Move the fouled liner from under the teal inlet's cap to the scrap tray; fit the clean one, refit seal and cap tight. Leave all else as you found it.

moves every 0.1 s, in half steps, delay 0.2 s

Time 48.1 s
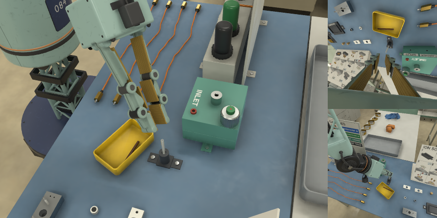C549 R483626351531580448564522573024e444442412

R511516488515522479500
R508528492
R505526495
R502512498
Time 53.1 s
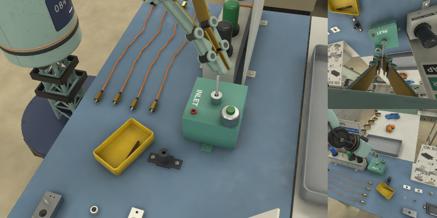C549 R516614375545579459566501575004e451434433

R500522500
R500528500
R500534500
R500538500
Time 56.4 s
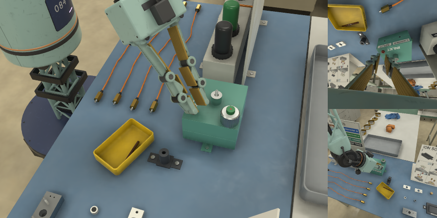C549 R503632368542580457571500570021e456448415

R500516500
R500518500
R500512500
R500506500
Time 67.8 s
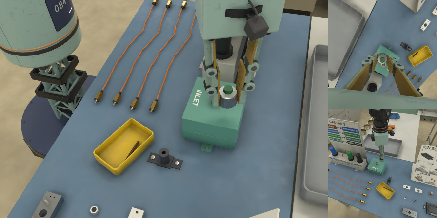C549 R520623366501600499401501489037e463450418

R491532523502498500500
R497532505
R498524502
R500512500
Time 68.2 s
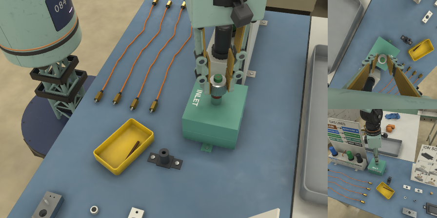C549 R516627375500600499401500487037e462447422

R500504500500500500500
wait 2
R500500500
R500502500
R500504500
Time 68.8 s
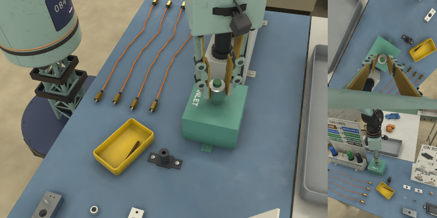C549 R516629375500600500401500487037e464449420

R500504500
R500504500
hold
hold
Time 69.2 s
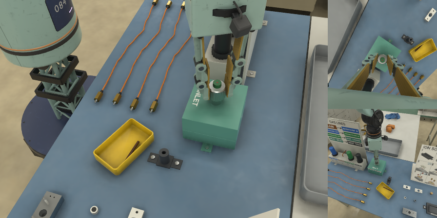C549 R516630375500600500401500487037e464450420

R500498500
hold
R500502500
R500504500
R500504500
R500502500500506500500
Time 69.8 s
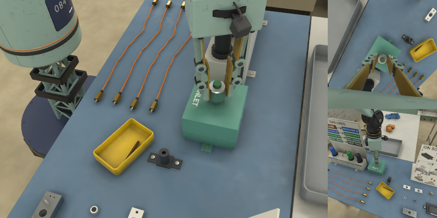C549 R516631375500600500401500487037e464450420

R500502500500534500500
R500502500500564500500
R500502500500576500500
R500502500500578500500
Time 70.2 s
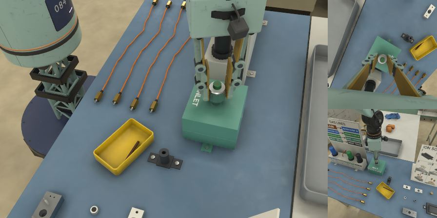C549 R516631375500600500400500499037e465450420

R500502500500578500500
R500502500500578500500
R500502500500578500500
R500502500500578500500
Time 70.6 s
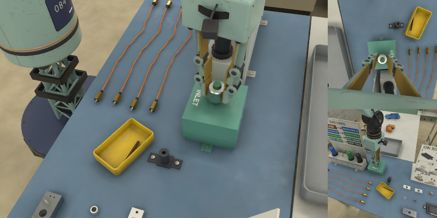C549 R516631375500600500417500555037e465450420

R500502502500578500500
R500502502500576500500
R500502502500576500500
R498502502500578500500
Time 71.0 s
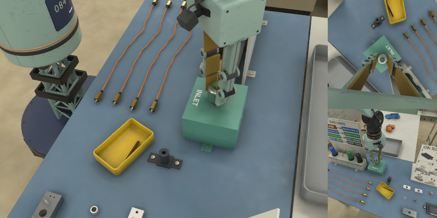C549 R516631375500600500464500593037e465450420

R498502502500578500500
R500502502500578500500
R500502502500578500500
R500502502500578500500
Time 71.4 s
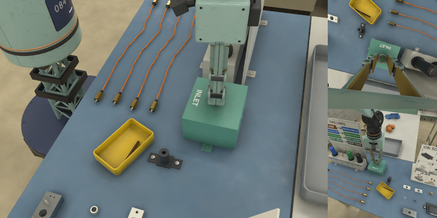C549 R516631375500600500523500597037e465450420

R500502502500578500500
R500502502500578500500
R500502502500578500500
R500502502502578500500
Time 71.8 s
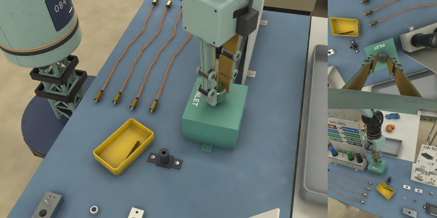C549 R516631374500600500575500567037e465450420

R500502502502578500500
R500502502500578500500
R500502502500576500500
R500502502502576500500
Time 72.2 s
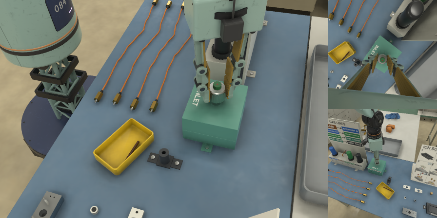C549 R516631374500600500599500512037e465450420

R500502502502578500500
R500502502500578500500
R500502502500578500500
R500502502500578500500
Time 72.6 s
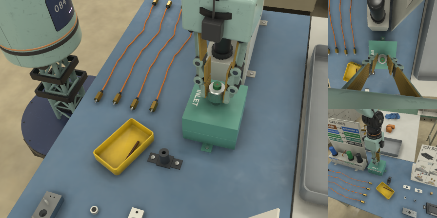C549 R516631374500600500588500453037e465451420

R500502502500578500500
R500502502500578500500
R500502502500578498500
R500502502500578498500
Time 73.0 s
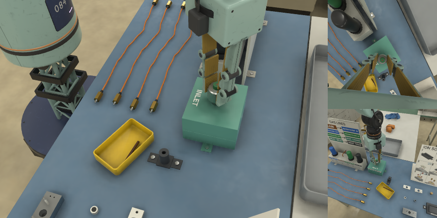C549 R516631375499600500552500415037e465451420

R500502502500576500500
R502502500500576502500
R502504500500574500510
R500502502500548498500
